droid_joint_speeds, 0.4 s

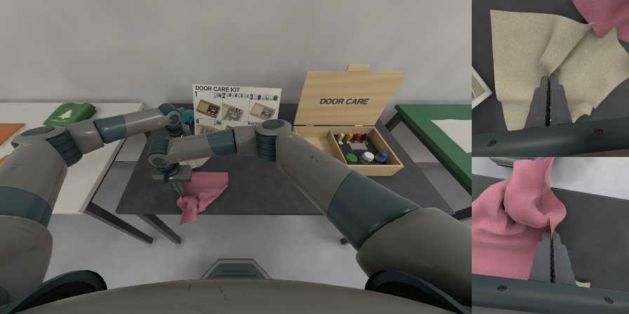R joints 71 -14 -99 79 -107 82 -85, 451 228 26, -2 0 -100, 0 100 0, 2. L joints 70 38 -89 83 -105 77 -68, 655 259 14, 0 0 -100, -91 42 0, 3. Torso joints 764. Base. Head 0 52. Camera 129 2 682, 62 0 -79, 0 -100 0

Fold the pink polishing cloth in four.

[0.00, 0.00, 0.00, -0.03, 0.01, 0.00, -0.02, 1.00, -0.03, -0.03, -0.01, -0.07, -0.01, -0.04, -0.04, 0.96, -0.001, 0.000, 0.000, 0.000, 0.00, 0.00]
